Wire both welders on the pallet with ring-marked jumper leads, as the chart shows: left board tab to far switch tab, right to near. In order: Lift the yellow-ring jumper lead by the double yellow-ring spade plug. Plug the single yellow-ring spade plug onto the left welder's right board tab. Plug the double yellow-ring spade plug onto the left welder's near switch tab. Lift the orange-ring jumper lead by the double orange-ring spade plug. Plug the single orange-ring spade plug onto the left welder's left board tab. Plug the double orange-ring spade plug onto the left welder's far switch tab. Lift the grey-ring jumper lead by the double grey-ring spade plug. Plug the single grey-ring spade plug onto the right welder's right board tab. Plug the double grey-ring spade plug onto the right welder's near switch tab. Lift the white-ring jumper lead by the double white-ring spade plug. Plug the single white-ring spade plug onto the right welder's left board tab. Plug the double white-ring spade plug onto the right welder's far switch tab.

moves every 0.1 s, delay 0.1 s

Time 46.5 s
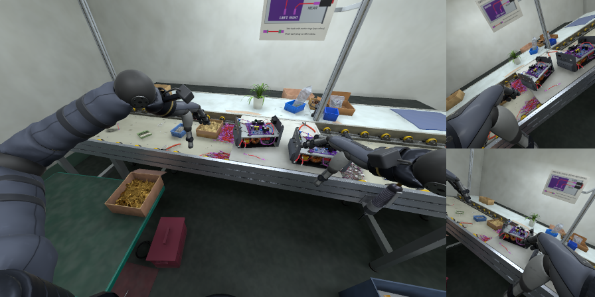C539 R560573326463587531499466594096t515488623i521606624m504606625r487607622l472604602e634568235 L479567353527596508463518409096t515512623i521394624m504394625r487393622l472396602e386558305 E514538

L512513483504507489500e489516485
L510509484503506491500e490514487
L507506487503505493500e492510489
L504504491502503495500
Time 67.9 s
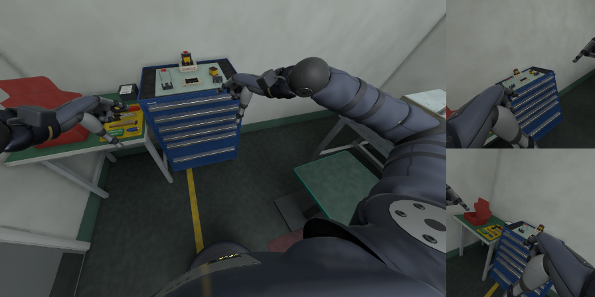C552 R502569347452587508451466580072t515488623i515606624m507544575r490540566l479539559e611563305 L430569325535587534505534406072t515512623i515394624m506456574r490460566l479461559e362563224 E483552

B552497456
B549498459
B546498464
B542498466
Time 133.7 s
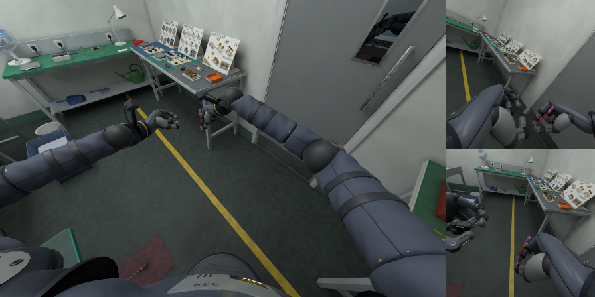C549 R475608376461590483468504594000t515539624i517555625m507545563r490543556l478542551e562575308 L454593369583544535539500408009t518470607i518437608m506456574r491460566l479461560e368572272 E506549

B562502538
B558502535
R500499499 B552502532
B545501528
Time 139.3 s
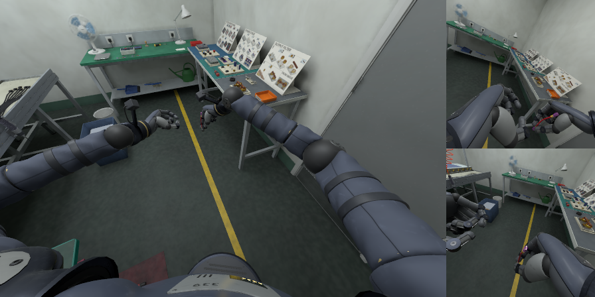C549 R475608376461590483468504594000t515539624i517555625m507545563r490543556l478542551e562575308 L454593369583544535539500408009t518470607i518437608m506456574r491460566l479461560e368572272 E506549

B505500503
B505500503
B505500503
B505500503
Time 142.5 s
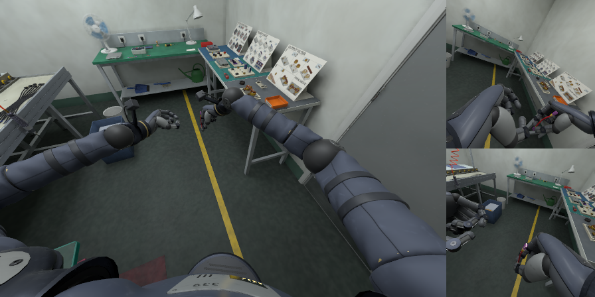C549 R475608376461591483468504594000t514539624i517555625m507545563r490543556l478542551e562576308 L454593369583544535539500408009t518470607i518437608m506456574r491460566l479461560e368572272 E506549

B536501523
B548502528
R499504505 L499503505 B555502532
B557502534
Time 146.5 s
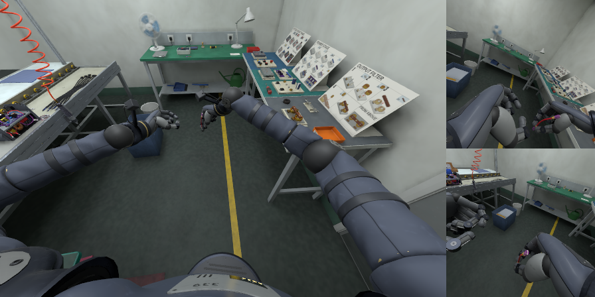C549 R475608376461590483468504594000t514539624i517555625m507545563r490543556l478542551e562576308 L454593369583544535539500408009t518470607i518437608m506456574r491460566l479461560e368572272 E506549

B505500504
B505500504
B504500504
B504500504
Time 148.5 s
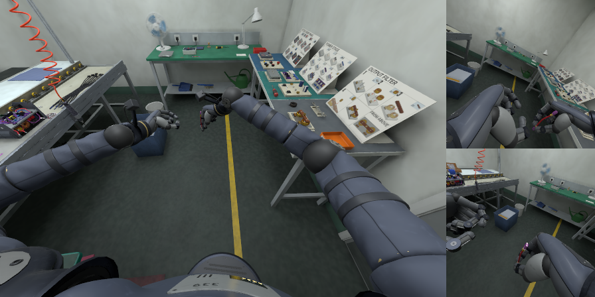C549 R475608376461590483468504594000t514539624i517555625m507545563r490543556l478542551e562576308 L454593369583544535539500408009t518470607i518437608m506456574r491460566l479461560e368572272 E506549

hold
B502500501
B502500502
B502500502
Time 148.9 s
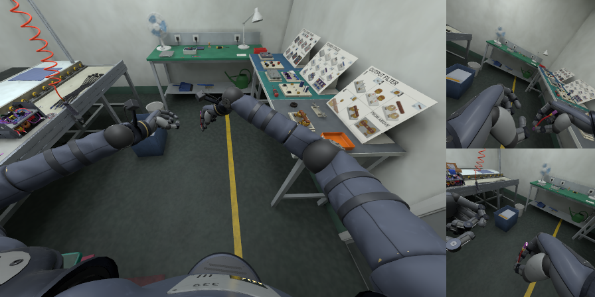C549 R475608376461590483468504594000t515539624i517555625m507545563r490543556l478542551e562576308 L454593369583544535539500408009t518470607i518437608m506456574r491460566l479461560e368572272 E506549

B503500502
B503500502
B503500503
B503500503
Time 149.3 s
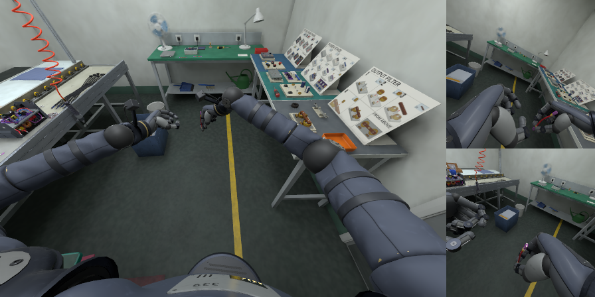C549 R475608376461590483468504594000t515539624i517555625m507545563r490543556l478542551e562576308 L454593369583544535539500408009t518470607i518437608m506456574r491460566l479461560e368572272 E506549

B504500503
B504500503
B504500503
B505500504
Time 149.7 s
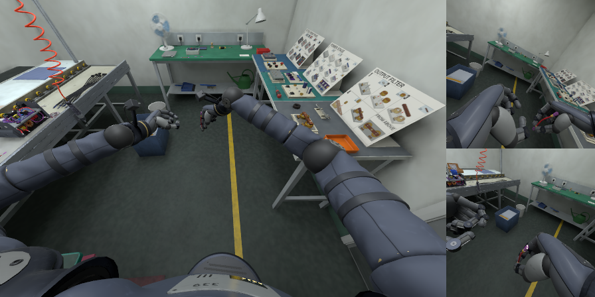C549 R475608376461590483468504594000t514539624i517555625m507545563r490543556l478542551e562576308 L454593369583544535539500408009t518470607i518437608m506456574r491460566l479461560e368572272 E506549

B505500504
B505500504
B505500504
B505500504
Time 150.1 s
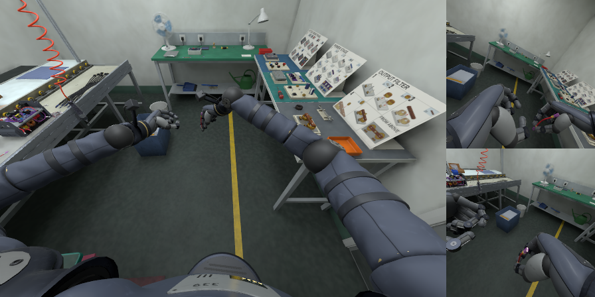C549 R475608376461590483468504594000t514539624i517555625m507545563r490543556l478542551e562575308 L454593369583544535539500408009t518470607i518437608m506456574r491460566l479461560e368572272 E506549

B505500504
B505500504
B505500504
B506500504
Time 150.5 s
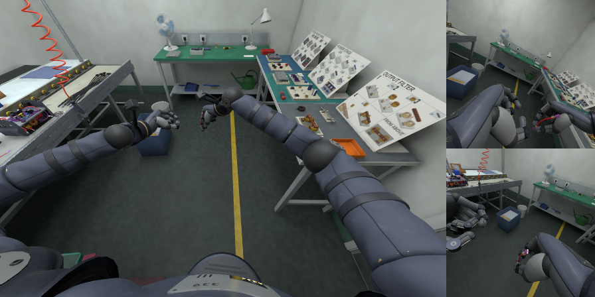C549 R475608376461590483468504594000t514539624i517555625m507545563r490543556l478542551e562575308 L454593369583544535539500408009t518470607i518437608m506456574r491460566l479461560e368572272 E506549

B506500504
B505500504
B505500504
B505500504
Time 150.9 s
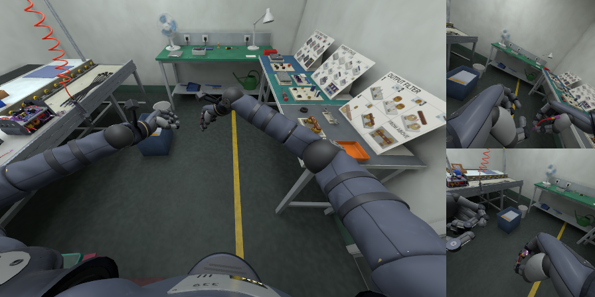C549 R475608376461590483468504594000t514539624i517555625m507545563r490543556l478542551e562575308 L454593369583544535539500408009t518470607i518437608m506456574r491460566l479461560e368572272 E506549

B505500504
B505500504
B505500504
B505500504
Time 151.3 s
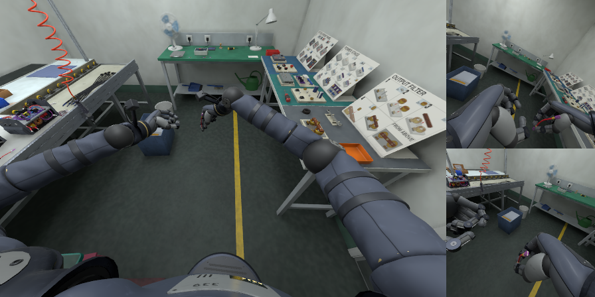C549 R475608376461590483468504594000t514539624i517555625m507545563r490543556l478542551e562575308 L454593369583544535539500408009t518470607i518437608m506456574r491460566l479461560e368572272 E506549

B505500504
B504500503
B504500503
B504500503
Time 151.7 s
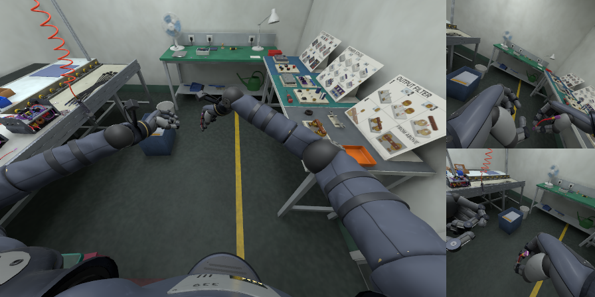C549 R475608376461590483468504594000t514539624i517555625m507545563r490543556l478542551e562575308 L454593369583544535539500408009t518470607i518437608m506456574r491460566l479461560e368572272 E506549

B504500503
B503500502
B503500502
B503500502
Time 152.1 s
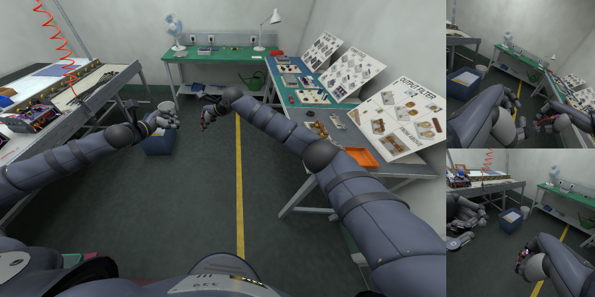C549 R475608376461590483468504594000t514539624i517555625m507545563r490543556l478542551e562575308 L454593369583544535539500408009t518470607i518437608m506456574r491460566l479461560e368572272 E506549

hold
B502500502
hold
hold
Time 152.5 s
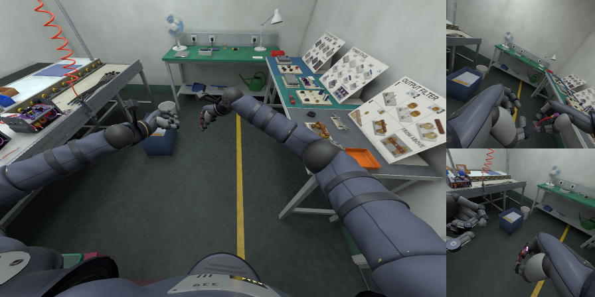C549 R475608376461590483468504594000t514539624i517555625m507545563r490543556l478542551e562576308 L454593369583544535539500408009t518470607i518437608m506456574r491460566l479461560e368572272 E506549

B501500500
hold
B502500501
B508500506
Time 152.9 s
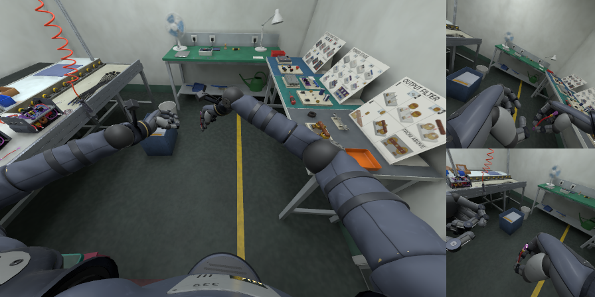C549 R475608376461590483468504594000t514539624i517555625m507545563r490543556l478542551e562576308 L454593369583544535539500408009t518470607i518437608m506456574r491460566l479461560e368572272 E506549

B518501514
B528501522
B538501528
L499502503 B546502534
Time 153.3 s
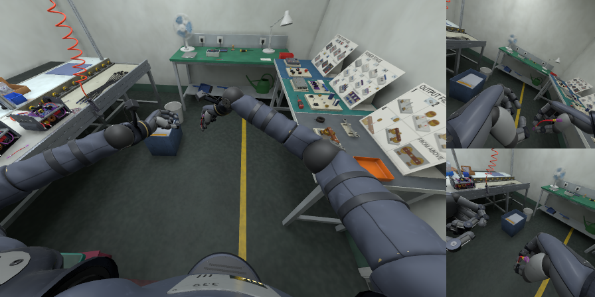C549 R475607376461591483468504595000t514539624i517555625m507545563r490543556l478542551e562576309 L454593369583544535539500408009t518470607i518437608m506456574r491460566l479461560e368572273 E506549

R499501502 B553502541
B559503544
B563503548
B565503549
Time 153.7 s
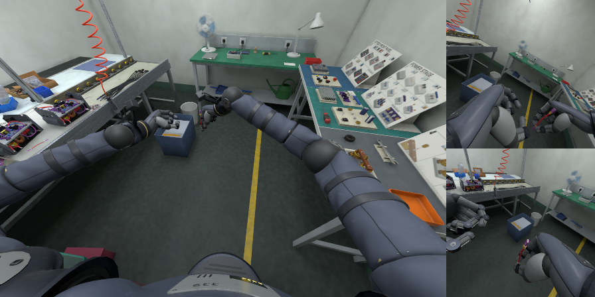C549 R475608376461590483468504594000t515539624i517555625m507545563r490543556l478542551e563576304 L454593369583544535539500408009t518470607i518437608m506456574r491460566l479461560e369572271 E506549

L499501501 B566503549
B564503549
B560503547
B556503542
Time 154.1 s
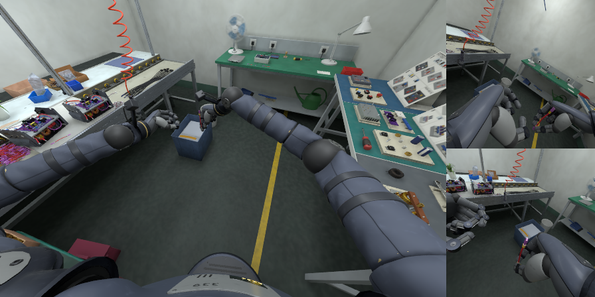C549 R475608376461590482467504594000t514539624i517555625m507545563r490543556l478542551e562575308 L454594369583544535539500408009t518470607i518437608m506456574r491460566l479461560e368572271 E506549

B550502537
B541502530
B532501524
R501498497 L501498497 B522501516
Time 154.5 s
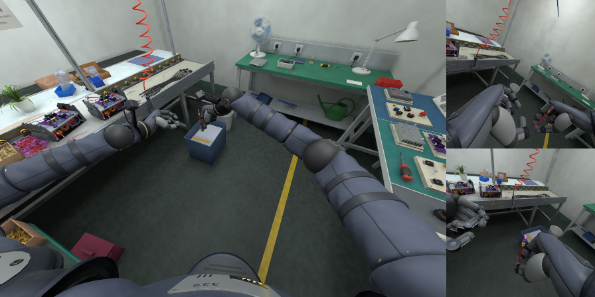C549 R475608375461590482467505594000t515539624i517555625m507545563r490543556l478542551e563575305 L454594368583544535539500408009t518470607i518437608m506456574r491460566l479461560e368572270 E506549

R502498497 L502497497 B512501508
hold
hold
B501501504
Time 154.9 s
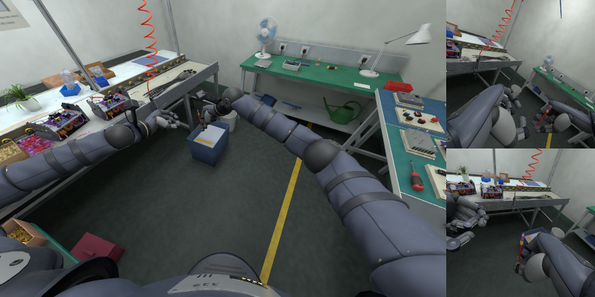C549 R475608376461590482468504594000t514539624i517555625m507545563r490543556l478542551e562575308 L454593369583544535539500408009t518470607i518437608m506456574r491460566l479461560e368572272 E506549

B503501505
B504501505
B505501504
B506501505
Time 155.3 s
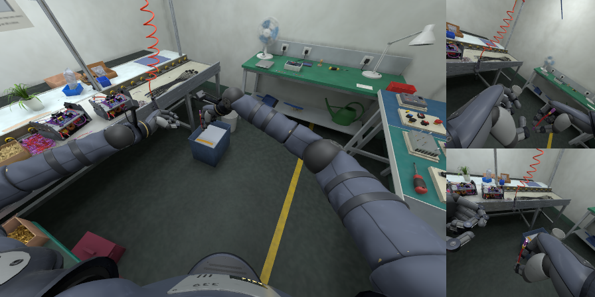C549 R475608376461590483468504594000t514539624i517555625m507545563r490543556l478542551e563575307 L455593369583544535539500408009t518470607i518437608m506456574r491460566l479461560e369572272 E506549

B507501505
B507501505
B508501505
B509501505
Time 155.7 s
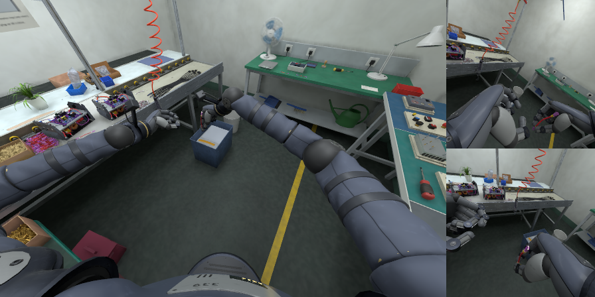C549 R475608376461590483468504594000t514539624i517555625m507545563r490543556l478542551e562576308 L454593369583544535539500408009t518470607i518437608m506456574r491460566l479461560e368572272 E506549

B509501505
B509501506
B510501507
B511501507
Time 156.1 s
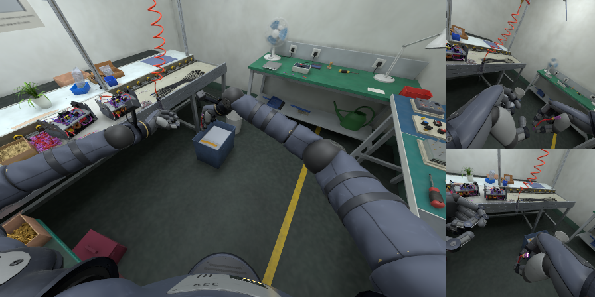C549 R475608376461590483468504594000t514539624i517555625m507545563r490543556l478542551e562576307 L454593369583544535539500408009t518470607i518437608m506456574r491460566l479461560e368572272 E506549

B511501506
B510501506
B510501507
B510501507
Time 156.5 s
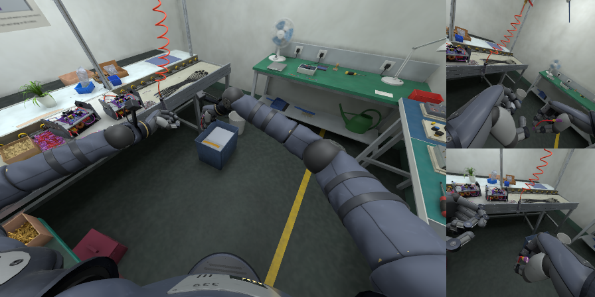C549 R475608376461590483468504594000t514539624i517555625m507545563r490543556l478542551e562575307 L454593369583544535539500408009t518470607i518437608m506456574r491460566l479461560e368572271 E506549

B510501506
B510501506
B510501506
B509501505
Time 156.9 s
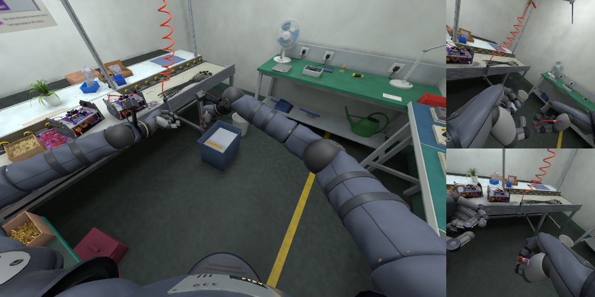C549 R475608376461590483468504594000t514539624i517555625m507545563r490543556l478542551e562576308 L454593369583544535539500408009t518470607i518437608m506456574r491460566l479461560e368572272 E506549

B508501504
B507501504
B506501504
B506501504
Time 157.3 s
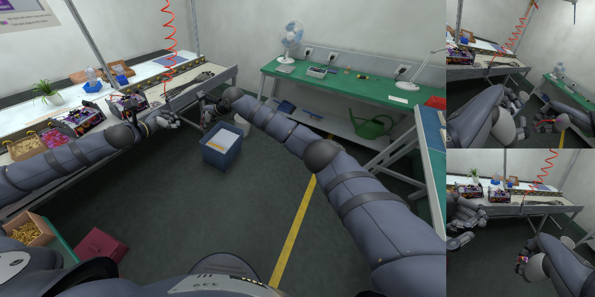C549 R475608376461590483468504594000t514539624i517555625m507545563r490543556l478542551e562575308 L454593369583544535539500408009t518470607i518437608m506456574r491460566l479461560e368572272 E506549

L500500500 B505501504
B504501503
B503501503
hold
